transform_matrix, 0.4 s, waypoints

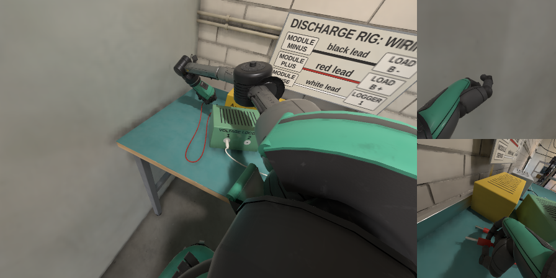R 518 -618 36, 16 -31 -94, -89 -45 0, 3, tips 18 33 106, 18 59 108, 7 45 63, -10 42 57, -22 42 51. L 331 164 746, 50 -70 51, -80 -60 -3, 0, tips 51 -88 72, 17 -80 125, 4 -87 125, -13 -88 121, -28 -92 108. Base. Head -52 38. Camera 128 -68 407, 38 -62 -69, -77 -62 14
right matrix: 0.421 -0.893 0.159 0.518 -0.837 -0.450 -0.310 -0.618 0.348 -0.003 -0.937 0.036; gripper: 0.003; thumb: 0.018 0.033 0.106; index: 0.018 0.059 0.108; middle: 0.007 0.045 0.063; ring: -0.010 0.042 0.057; little: -0.022 0.042 0.051
left matrix: -0.325 -0.802 0.502 0.331 0.393 -0.597 -0.699 0.164 0.860 -0.030 0.509 0.746; gripper: 0.000; thumb: 0.051 -0.088 0.072; index: 0.017 -0.080 0.125; middle: 0.004 -0.087 0.125; ring: -0.013 -0.088 0.121; little: -0.028 -0.092 0.108
base: 0.000 0.000 0.000
head: -0.901 0.660

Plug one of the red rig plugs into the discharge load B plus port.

right matrix: 0.411 -0.901 0.142 0.513 -0.849 -0.435 -0.300 -0.614 0.332 0.003 -0.943 0.036; gripper: 0.000; thumb: 0.019 0.041 0.103; index: 0.019 0.051 0.104; ring: -0.011 0.043 0.056; little: -0.021 0.041 0.052
left matrix: -0.324 -0.802 0.502 0.332 0.393 -0.597 -0.700 0.164 0.860 -0.030 0.509 0.746; thumb: 0.052 -0.088 0.073; little: -0.028 -0.093 0.108
base: 0.000 0.000 0.001
